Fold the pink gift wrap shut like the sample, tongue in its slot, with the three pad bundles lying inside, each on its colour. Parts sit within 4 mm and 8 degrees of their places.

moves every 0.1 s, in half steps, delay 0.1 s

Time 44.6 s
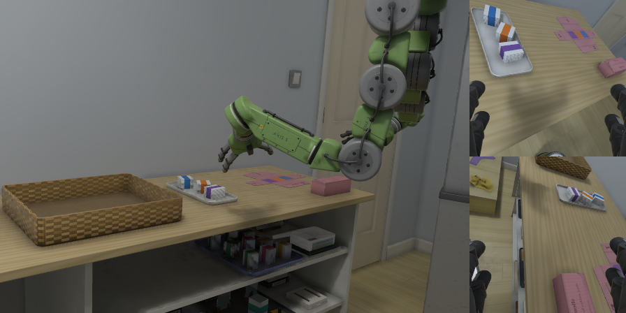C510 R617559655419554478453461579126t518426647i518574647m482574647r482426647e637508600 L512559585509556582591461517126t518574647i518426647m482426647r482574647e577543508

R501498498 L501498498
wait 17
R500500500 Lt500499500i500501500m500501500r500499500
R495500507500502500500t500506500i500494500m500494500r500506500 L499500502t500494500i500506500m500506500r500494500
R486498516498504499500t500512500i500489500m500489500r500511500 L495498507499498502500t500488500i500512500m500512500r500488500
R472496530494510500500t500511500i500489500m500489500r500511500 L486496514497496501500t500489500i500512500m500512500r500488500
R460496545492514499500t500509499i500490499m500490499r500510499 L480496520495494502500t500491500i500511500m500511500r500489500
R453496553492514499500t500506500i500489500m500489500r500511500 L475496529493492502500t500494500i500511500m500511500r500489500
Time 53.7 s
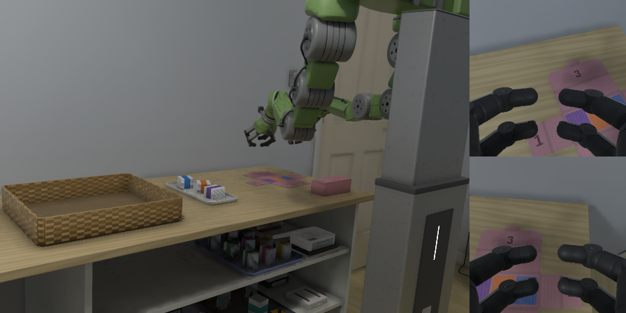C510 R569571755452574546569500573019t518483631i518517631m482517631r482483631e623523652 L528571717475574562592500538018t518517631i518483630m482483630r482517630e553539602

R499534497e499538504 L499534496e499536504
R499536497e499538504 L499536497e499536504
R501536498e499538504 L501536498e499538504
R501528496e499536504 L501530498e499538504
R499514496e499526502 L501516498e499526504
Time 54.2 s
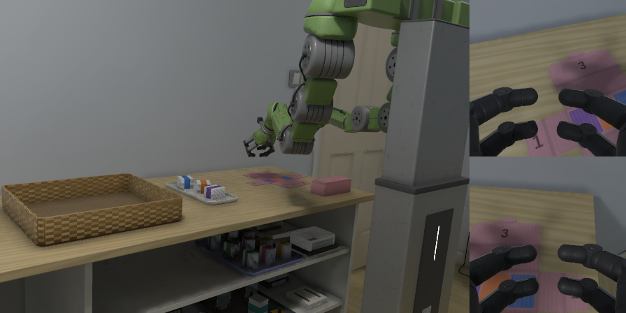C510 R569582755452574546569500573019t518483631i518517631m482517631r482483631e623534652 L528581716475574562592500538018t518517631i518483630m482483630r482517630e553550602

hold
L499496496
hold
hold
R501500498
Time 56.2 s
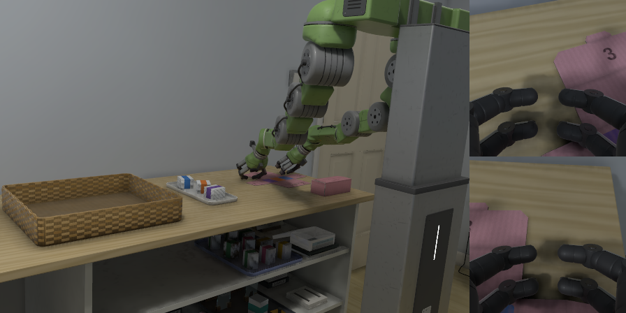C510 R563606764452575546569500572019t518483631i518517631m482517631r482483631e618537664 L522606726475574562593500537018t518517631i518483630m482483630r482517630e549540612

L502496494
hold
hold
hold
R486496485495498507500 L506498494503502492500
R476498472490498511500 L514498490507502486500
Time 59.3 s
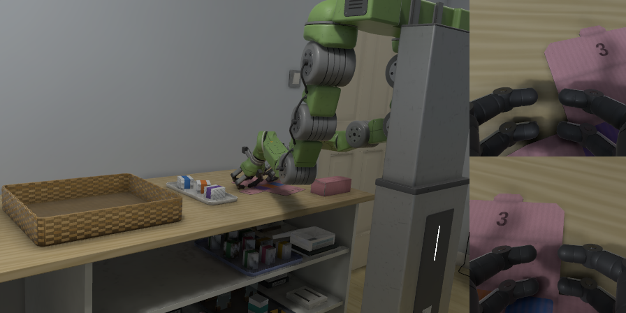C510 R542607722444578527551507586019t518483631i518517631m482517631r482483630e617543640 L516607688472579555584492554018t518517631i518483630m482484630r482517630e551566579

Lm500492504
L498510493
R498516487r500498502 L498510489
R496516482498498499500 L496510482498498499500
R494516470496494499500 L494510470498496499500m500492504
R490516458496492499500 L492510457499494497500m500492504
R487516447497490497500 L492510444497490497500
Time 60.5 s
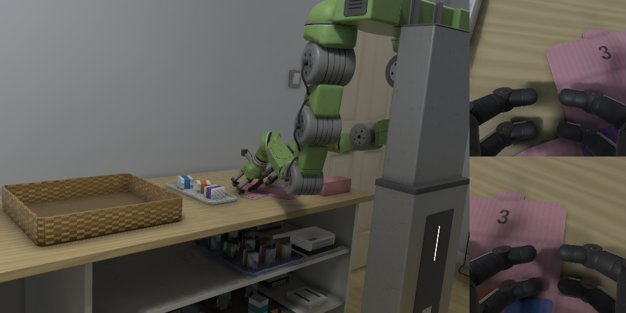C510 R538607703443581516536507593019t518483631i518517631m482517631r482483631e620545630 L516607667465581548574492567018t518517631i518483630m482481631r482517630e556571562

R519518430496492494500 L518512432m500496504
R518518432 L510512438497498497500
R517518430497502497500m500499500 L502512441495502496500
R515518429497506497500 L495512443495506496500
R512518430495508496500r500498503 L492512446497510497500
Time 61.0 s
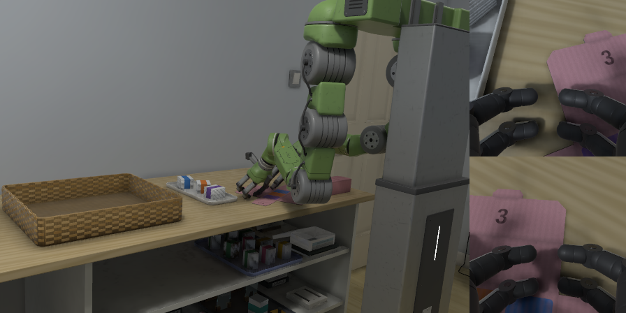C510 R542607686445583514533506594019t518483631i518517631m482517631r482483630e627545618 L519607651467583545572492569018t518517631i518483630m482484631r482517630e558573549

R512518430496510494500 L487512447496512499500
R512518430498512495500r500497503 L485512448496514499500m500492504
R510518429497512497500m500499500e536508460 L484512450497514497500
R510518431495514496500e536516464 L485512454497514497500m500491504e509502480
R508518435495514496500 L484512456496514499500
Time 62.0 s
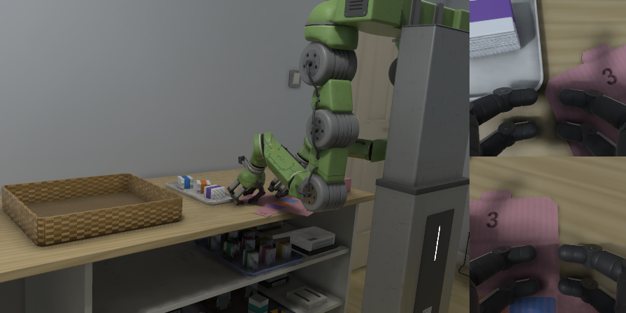C510 R546607658453586521551507586019t518483631i518517631m482518630r482483630e640546604 L514608632479586547585492552018t518517631i518483630m482483630r482517630e564573538

R502506501 L489500496m500491505
R502490505 L489484500
R504468506r500496503e503498499 L490464499
R511440506r500499500e508502494 L491440490m500501499
R520428503m500501500r500502498e512504491 L492428480m500506496e494498511
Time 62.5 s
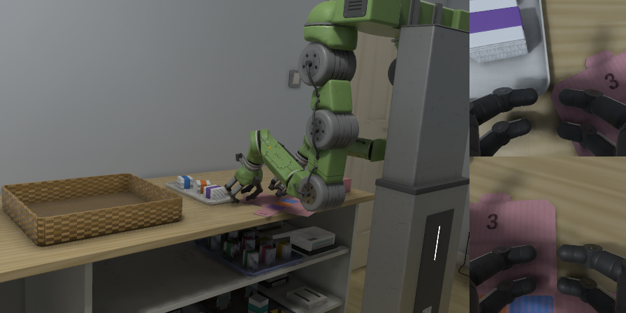C510 R547603658454586521552507585019t518483631i518517631m482517631r482480633e641546604 L511602631480587546585493552018t518517631i518483630m482475635r482517630e563572540

R517452500r500503498e506502494 L497452484m500507496e495504509
L500482494e497504503
R502498501 Lm500503499e499500502
hold
hold
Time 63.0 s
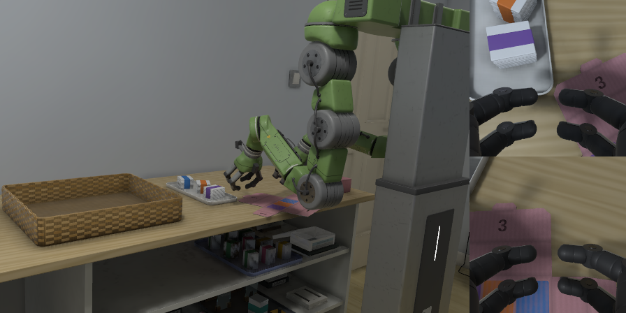C510 R550595659454586521552507585019t518483631i518517631m482517631r482482631e642546603 L511594629480586546585493552018t518517631i518483630m482482631r482517630e562572542

hold
L503500499
R503500499 L504502501
hold
hold
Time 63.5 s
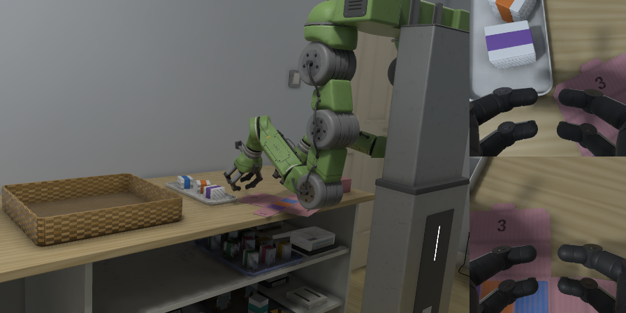C510 R550595659454586521552507585019t518483631i518517631m482517631r482482631e642546603 L511594629480587546585493552018t518517631i518483630m482483631r482517630e562572542

hold
R506504500500498500500 L513502492502498501500
R513510498502494501500e509512493 L529506483501494503500e510498484
R524518498506490500500e518522485 L553512472498490506500e522494444
R535524498509486499500e525524479 L571516462499486508500e522486421
R532530499508486501500 L577518457499484508500
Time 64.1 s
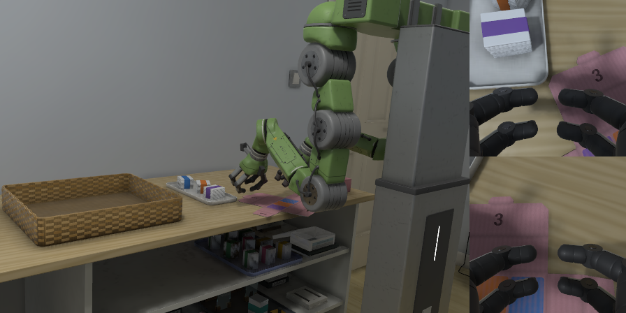C510 R553598659453586521547504588019t518483631i518517631m482517631r482482631e646550600 L519596625475586544582495556018t518517631i518483630m482483631r482517630e566571530

R526538499506488500500 L572522460500486506500
R515536499e510516489 L551532471501490504500e491488459
R506530500503498499500 L527544484499494504500e485490465
R502520501 L513540494e492494480
R500514500 L505528498e500496489
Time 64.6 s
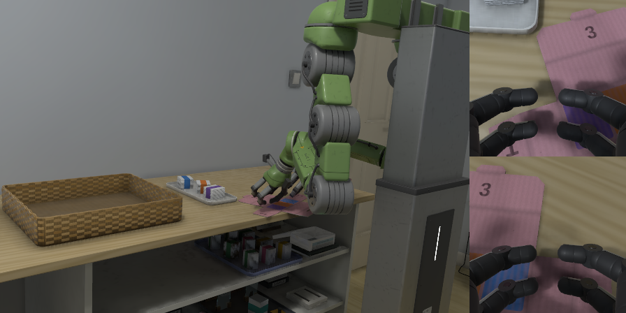C510 R558606659452585521540501592019t518483631i518517631m482517631r482482631e648553597 L532605617466585540576500564018t518517631i518483630m482483631r482517630e563568517

R500512500 L500520500e502500494
R503514499 L500514500e501500496
R504514499500502500500 L499512502501502498500r500500501e503500499
R504514501498504499500 L496512505501504498500e506502502
R508514503498508499500 L492510512500508500500m500500502e508504507
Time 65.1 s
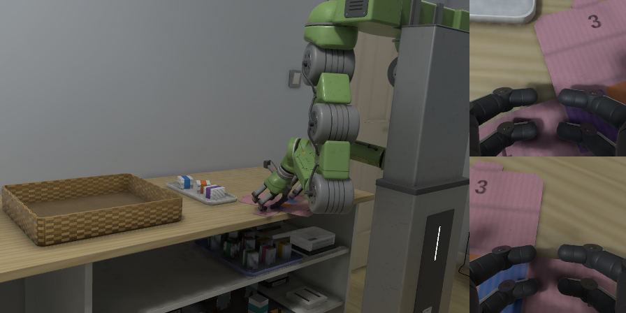C510 R558607659451584522541500591019t518483631i518517631m482517630r482482630e648553597 L532607617467585542577499564018t518517631i518483630m482483629r482517629e563568517

R509514503498512499500 L487510519499512502500r500500502e510506514
R510514501501516498500 L481510523500516500500m500499503r500501503
R511514500501520498500r500501501 L477508524500520500500m500497504
R510514497498520499500m500502502 L473508522499520502500r500503504
R506514494498520499500r500501502 L472508520501520503500m500495505r500504504
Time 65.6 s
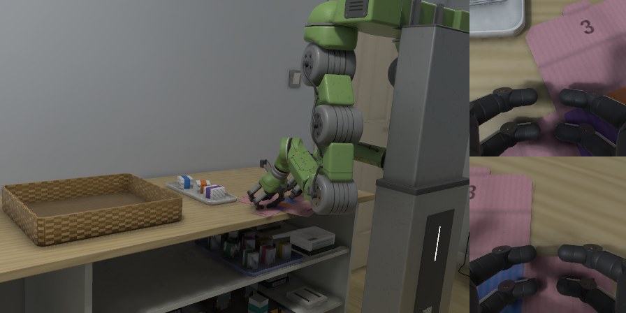C510 R559607660454584528553501585019t518483631i518517631m482516630r482483630e650553597 L529608622473585545585499553018t518517631i518483630m482486629r482515629e566570522

R501514490499518497500 L471508517502520501500m500496503
R498514487499516497500m500502502 L470510513500518500500r500504505
R497514486500514500500r500498502 L473508510500514500500r500504504
R496514488500512500500m500501503r500497502 L476508506499510502500m500496502
R495514490498508499500r500496503 L482508504501508503500
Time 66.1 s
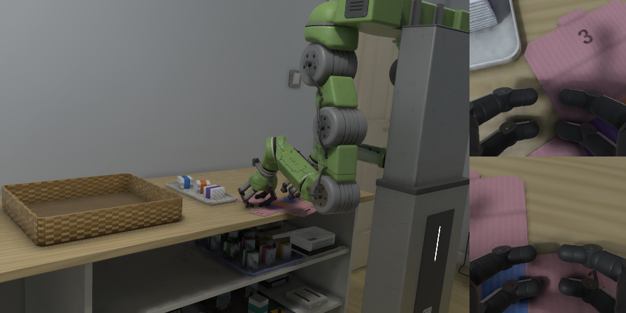C510 R559607658459584535565500576019t518483631i518517631m482519630r482486630e651552599 L523608625480585549592499539018t518517631i518483630m482484631r482518631e568571528

R496514492498506499500m500500503r500495503 L487510502
Rm500499503r500494503
Lr500500502
Rm500498503r500494502
hold
R499514496m500497503r500494502 L496508501r500499502
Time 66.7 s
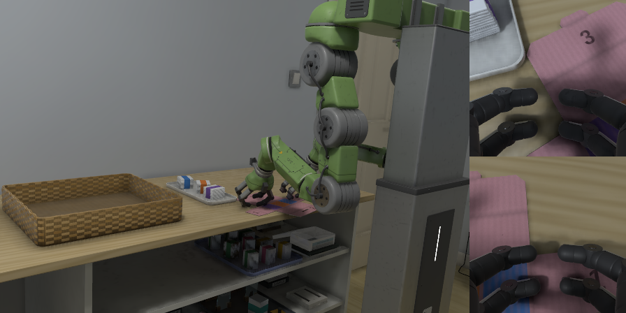C510 R559607657461585536567500574019t518483631i518517631m482519631r482484630e651552599 L521607626481584550593499537018t518517631i518483630m482483631r482519631e569571528

R499504496 L496498501
R499494497m500497502r500496502e503508499 L496488499r500499502e500498500
R496488499m500497501e501510498 L499478496500498500500m500500499r500499501e498498499
R494484500499498504500r500503499e497506501 L508476488501490498500m500502499r500499498e501496490
R483488500494488504500m500500498e486504503 L527484473504474495500m500502499e505490463
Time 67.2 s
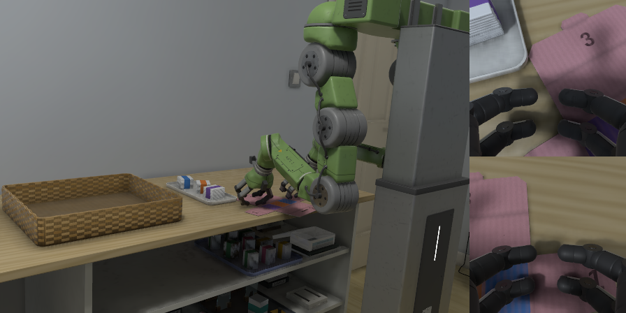C510 R558605657461585535567500574019t518483631i518517631m482516633r482479632e651554599 L521605625480585549592499538018t518517631i518483630m482481632r482518633e569571528

R467492503492480506500m500501498r500504498 L543494458505460493500e501482437
R454498505491474507500 L550502450505452491500r500500499e488478426
R449506505490474509500 L548506449507450492500e474478431
R464516504491480507500 L541512455507456492500e463482444
R482520502 L534518463505464493500e460486462
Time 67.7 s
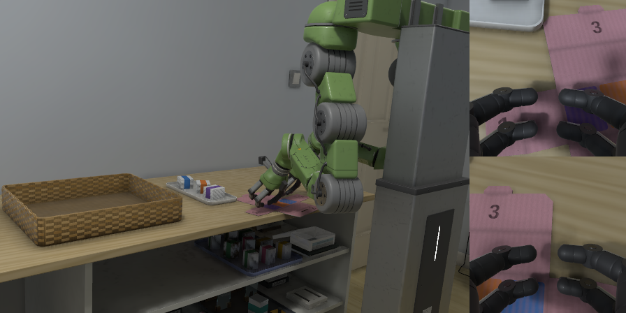C510 R547605658450584520551510585019t518483631i518517631m482517631r482483630e642556603 L532604613467584543571491570018t518517631i518483630m482483631r482517631e564565510

R494518500499496502500 L520522480501478496500e473492482
R500512500 L507518492e489498494
R503514499 L503516499e501500498
R504518495m500502502 L499514502e503502499
R503518491 L497514503501500498500e504502501
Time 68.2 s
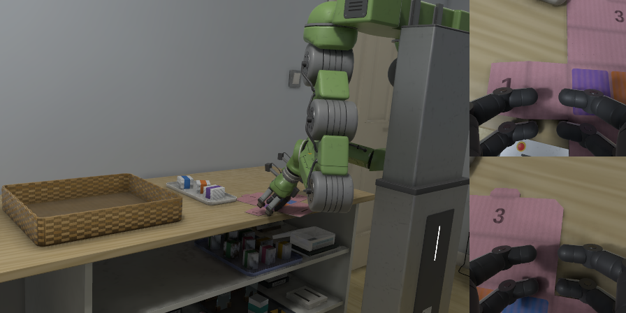C510 R546607658448584518548511587019t518483631i518517631m482516629r482483630e641556603 L535607609463584540561489579018t518517631i518483630m482484629r482517631e561564508

R504518489m500502503r500500501 L496512505e506504502
R506518489496504499500m500502503 L492510510501502498500m500497504
R507518492496508499500m500502504 L486510514500506500500m500497505
R508518496498510499500 L482510515502510501500m500495506
R507518498498512499500r500498501 L480510514502512501500m500494507
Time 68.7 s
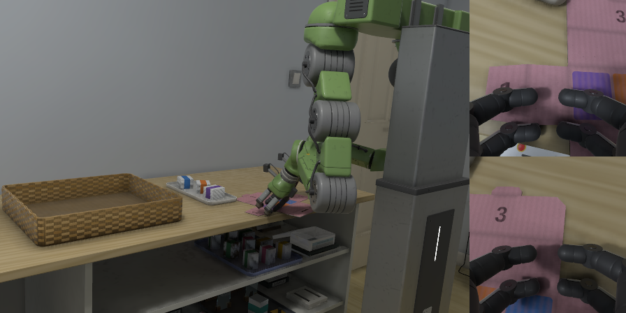C510 R546607657449584519551511585019t518483631i518517631m482516629r482484630e642556603 L533608611465584541563489577018t518517631i518483630m482487627r482517630e564565510

R506520500498514499500m500503504 L478510515500514500500m500492508
R506520500498516499500m500504505 L476508515500514500500m500490508
R506518500498516499500r500499501 L474510514502514501500m500489509r500502501
R505520498498514499500m500505505 L472510513502514501500m500488509r500501501
R503520497498514499500m500506505r500499501 L473510511502514501500m500486509
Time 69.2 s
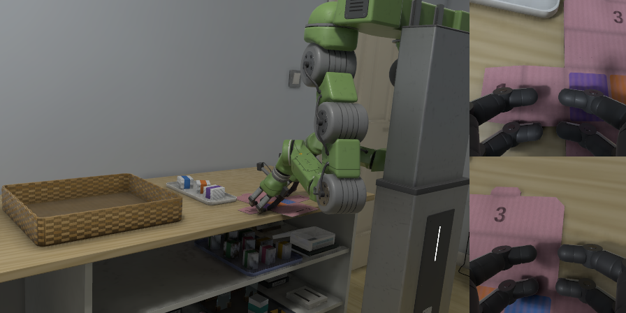C510 R546607658452584525561511578019t518483631i518517631m482515629r482482631e642556603 L528608614470584545571488569018t518517631i518483630m482488627r482517630e570567514

R502520494498512499500 L475510510502512501500m500485509
R502520494498508499500m500506505 L481512506500508500500m500484509
R502520494498506499500m500506505r500500501 L486512503500506500500m500483509
R502520494 Lm500482509
Rm500506505 Lm500481509
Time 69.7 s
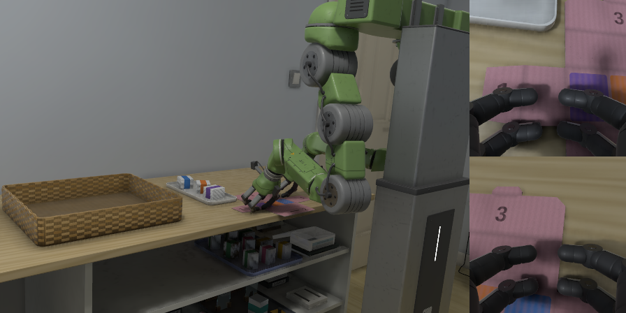C510 R546607658454584529567511574019t518483631i518517631m482517630r482482631e642556604 L525608615474584547577489563018t518517631i518483630m482487629r482517631e572567518

Rm500505505 L494512500m500481510
Lm500480510
Rr500500499 Lm500479510
R504514499 L497506497m500479509
R503504503m500505506 L498496495m500478509
R503484503 L498480495
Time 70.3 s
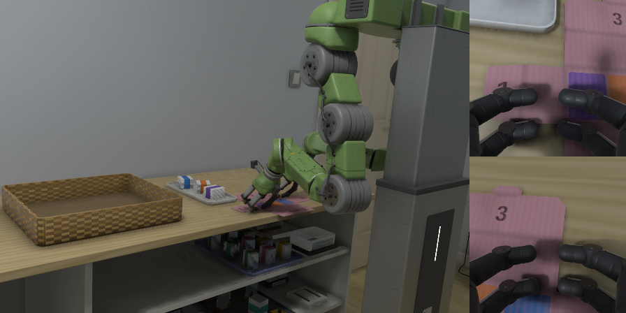C510 R546607658454584528567511574019t518483631i518517631m482516631r482483630e642556603 L525606615474584547577489563018t518517631i518483630m482478634r482518631e572567517

R501466503 L499464497m500486505
R502468501m500500499 L499452502502502501500m500499500
R503480499m500496496 L500448506499506502500m500513494
R499482497m500496495 L493452525491524507500m500516493
R498478495501496503500 L488462547481544512500m500512494
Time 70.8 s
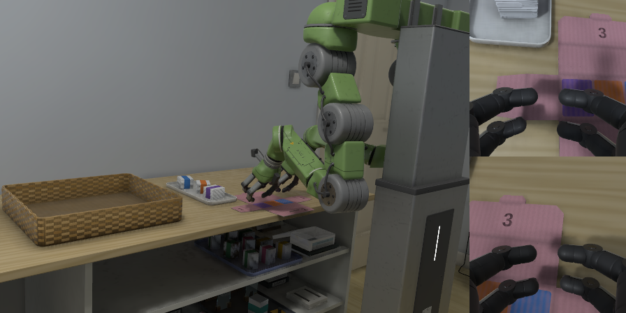C510 R546600658454584528567512573019t518483631i518517631m482519632r482483630e642554603 L524595617476585547582492557018t518517631i518483630m482476633r482518631e570568523

R491474488505490504500 L484480558476556515500m500506497
R487474483509486505500 L482494562475560517500
R483478477512482508500 L482500562478560515500
R481486470513478511500 L485502560478558515500m500501500
R482494468515478512500 L485502559477558517500
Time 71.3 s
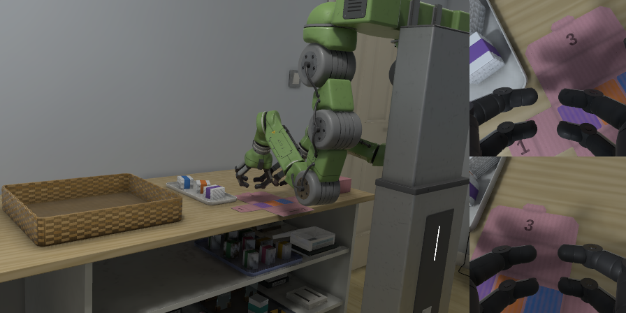C510 R542594653445579528555509583019t518483631i518517631m482518631r482483630e646554602 L519593633486592537599513506018t518517631i518483630m482482631r482518631e558570548

R481496470515478512500 L487502561477558517500
R481498470513478511500 L487502561476558515500
R477498468511480510500 L488500564478556515500
R478496473511482510500t500495502 L488502562477556517500t500502500
R486498480510486508500 L488502557477554517500t500501500
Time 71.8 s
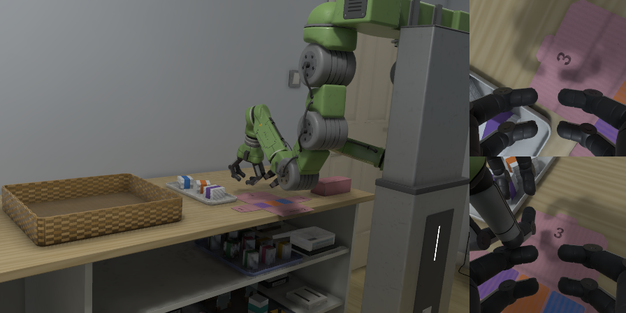C510 R536593645433569525538503593018t518483631i518517631m482518631r482483630e650556601 L515594649489597523584522450018t518517631i518483630m482483631r482518631e549566571

R493498485507490505500t500499500 L490500545482544515500
R497498490503494503500 L494500530488532510500
Rt500501499 L497500514494516504500
Rt500501500
hold
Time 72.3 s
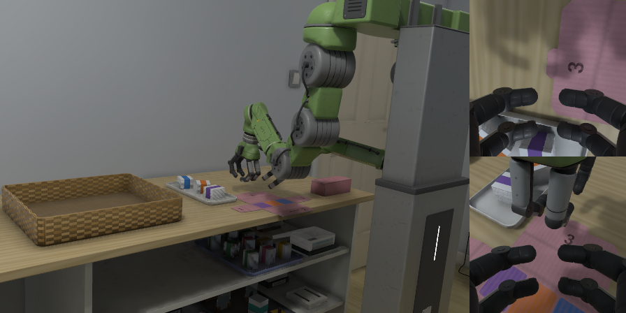C510 R535593643429567524533501594019t518483631i518517631m482518631r482483630e651556601 L513595657486598515566520428019t518517631i518483630m482483631r482518631e547562580

L501498498
hold
hold
B497504498
B490514493
B480526487
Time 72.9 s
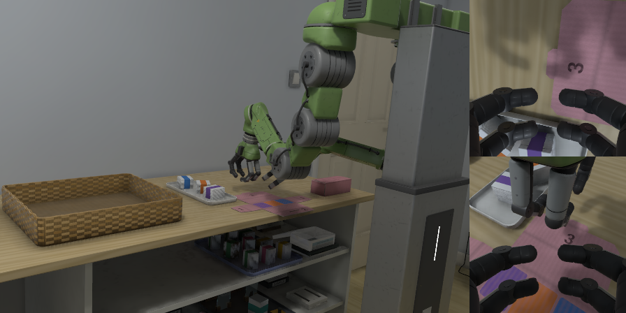C510 R535593643430567524534502594018t518483631i518517631m482518631r482483630e651556598 L514595656486598515566520428019t518517631i518483630m482483631r482518631e546562578

B474534483
B474535483
B479529487
B489516493
R502506513
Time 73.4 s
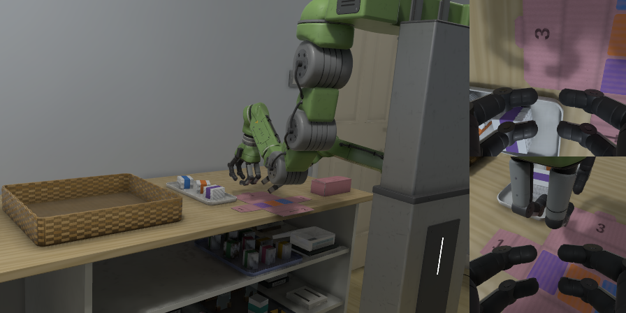C510 R533592624431567529538500592018t518483631i518517631m482518631r482483630e647556577 L512594639487598517563521425019t518517631i518483630m482483631r482518631e542562563

hold
hold
hold
hold
hold
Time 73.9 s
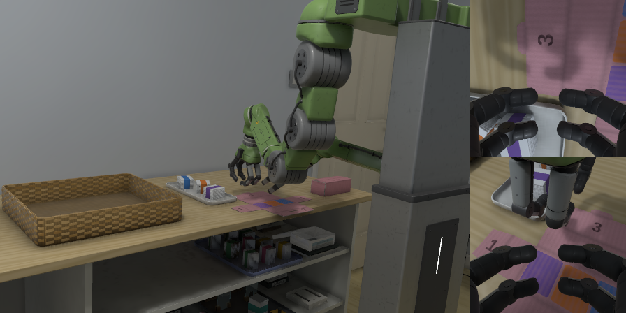C510 R534593628431567528538501592018t518483631i518517631m482518631r482483630e648556578 L513594642487598516562521425019t518517631i518483630m482483631r482518631e542562564

hold
hold
hold
R501512504 L498504516491500495500
R496526505 L493508531483502488500
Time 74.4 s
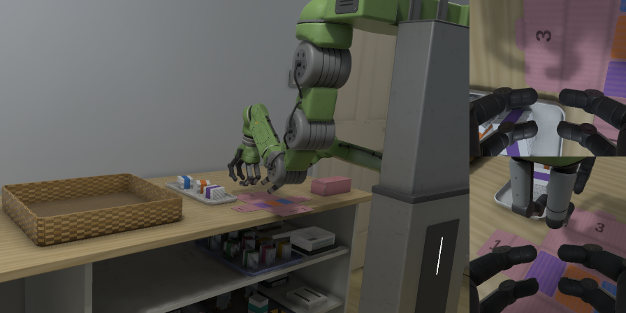C510 R534594627431567528538501592018t518483631i518517631m482518631r482483630e647556578 L513595643489598514563518424019t518517631i518483630m482483631r482518631e541561566

R494544506503502499500 L488522551474502478500
R496554505 L485536560469502474500
R499546502 L488546545477500481500
R500530500 L495550520490500492500
R501522496 L501542503
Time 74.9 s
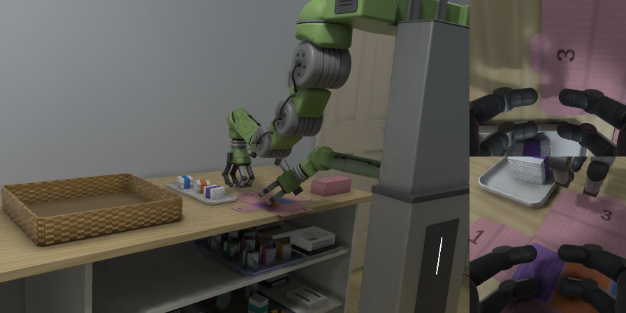C510 R532606629432567529539500592018t518483631i518517631m482517630r482483630e646559578 L510606654505600492563491423019t518517631i518483630m482483631r482518631e532547586

R502522494 L503526497
R504528495 L501514496
R506534496m500499502r500499502
R506534496
R506534496m500498503
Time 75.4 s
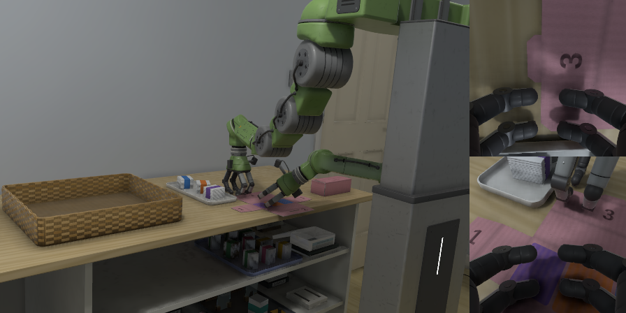C510 R532606629431566530539500592018t518483631i518517631m482519628r482484628e645559579 L511609654505600493563492423019t518517631i518483630m482483631r482518631e532547586

Rr500498504
Rm500498504
hold
Rr500498505
Rm500498505
Rr500498505 L496500501
Rr500497505
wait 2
Rr500497505 L497504497499500497500
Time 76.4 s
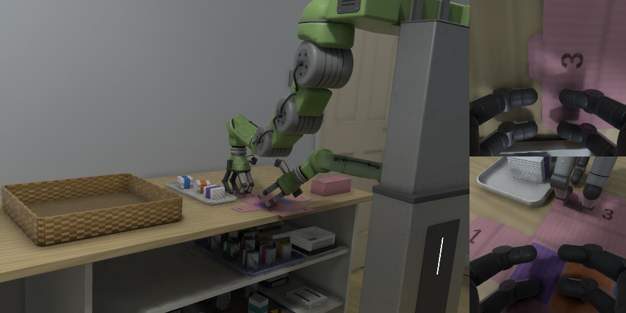C510 R532606629431566530539500592018t518483631i518517631m482518630r482483630e645559579 L510609654505600493563492422019t518517631i518483630m482483631r482518631e532547586

Rm500498505 L495508496
L497510497
L499510497
Rr500496505 L502506494
L503504491
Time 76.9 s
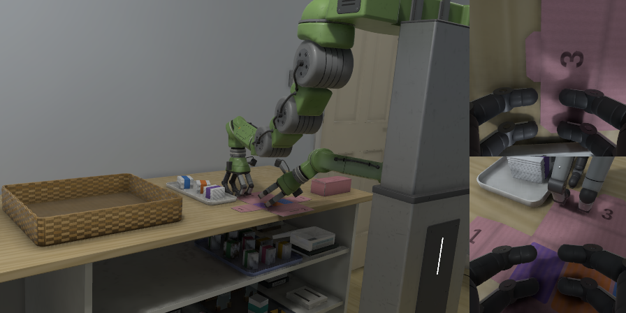C510 R532606629431566530539500592018t518483631i518517631m482517631r482483630e645559579 L510610653505600493563491422019t518517631i518483630m482483630r482517631e532548585

Rm500499504 L506504489
L506504489
L505506491i500501500
L505504493
L503498492i500504499m500504499
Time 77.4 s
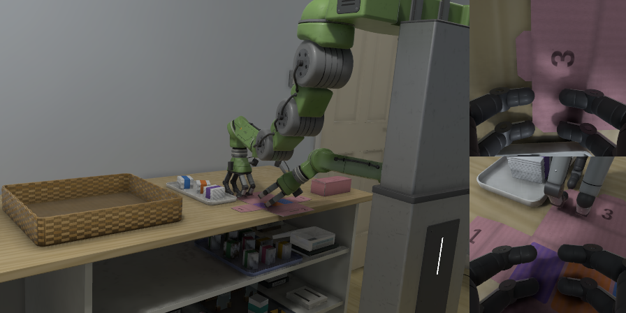C510 R532606629431566530539500592018t518483631i518517631m482517631r482483630e645559579 L512610651505600494563492423022t518518631i518479632m482479632r482517631e533550583

L503492492i500505499m500505499
Rm500500504 L503486492i500507498m500507498
L506482489i500508497m500508497
L509478486i500509496m500509496
Rr500496505 L512478483i500510496m500510496
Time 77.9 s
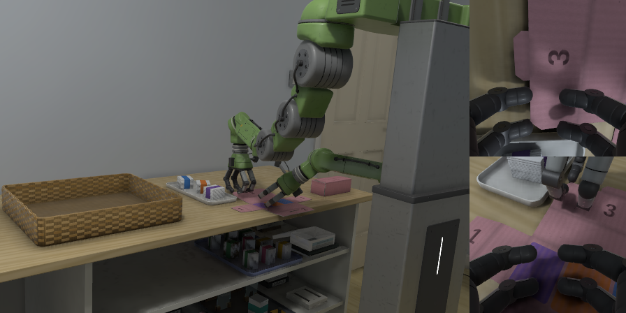C510 R532606629431567529539500592018t518483631i518517631m482517630r482483630e645559579 L512605651505600494563492423024t518518631i518478633m482478633r482517631e534550582

L516482478i500511495m500511495
L520486473i500512495m500512495
Rm500501504 L521488471i500511495m500512495
Rr500495505 L521496471i500509497
L514504479
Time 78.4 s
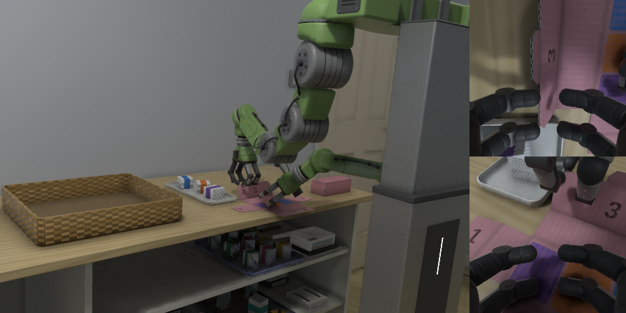C510 R532606629431566530539500592018t518483631i518517631m482517631r482483630e645559579 L516598645505600494563492423013t518518631i518489626m482489626r482517631e536551578

L503508492i500501502m500501502
L490512511i500498503m500498503
L479514522i500496504m500496504
Rr500494505 L479522524i500494505m500494505
L479530522i500494504m500494504
